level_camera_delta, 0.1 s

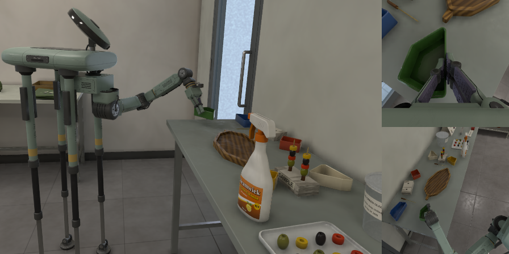R 84 390 1748, 43 80 -42, -69 -1 -72, 3. Base. Camera 1416, 1 27 96, 100 -5 0

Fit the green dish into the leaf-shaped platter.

R516477473501490499497 B500500500
